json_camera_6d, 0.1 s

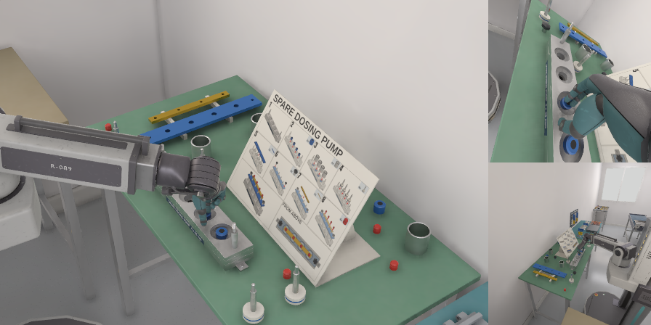R -99 128 1693, 2 82 58, 0 -58 82, 33, tips 15 23 122, 23 71 123, 6 70 122, -9 31 77, -18 32 69. Base. Camera 1220, -1 -78 -63
{"arm": {"position": [-0.099, 0.128, 1.693], "rotation": [-1.000, 0.011, 0.013, 0.004, -0.577, 0.816], "gripper": 0.033, "thumb": [0.015, 0.023, 0.122], "index": [0.023, 0.071, 0.123], "middle": [0.006, 0.070, 0.122], "ring": [-0.009, 0.031, 0.077], "little": [-0.018, 0.032, 0.069]}, "base": [0.000, 0.000, 0.000]}

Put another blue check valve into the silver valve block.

{"arm": {"position": [-0.098, 0.137, 1.698], "rotation": [-1.000, 0.011, 0.012, 0.004, -0.562, 0.827], "gripper": 0.036, "thumb": [0.015, 0.022, 0.122], "index": [0.024, 0.074, 0.123], "middle": [0.006, 0.075, 0.123], "ring": [-0.008, 0.031, 0.078], "little": [-0.018, 0.033, 0.070]}, "base": [0.000, 0.000, 0.000]}
